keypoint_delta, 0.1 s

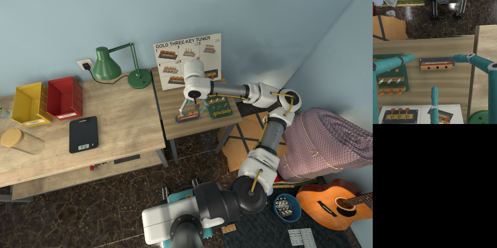R 27 842 463, 0 100 0, -95 0 32, 85, tips 0 -52 199, 41 23 200, -41 23 200. Base. Camera 1054, 0 91 41, 100 0 0

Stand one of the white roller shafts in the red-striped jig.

R560509517527500493479501504t500491500i512507500m488507500 B500500500
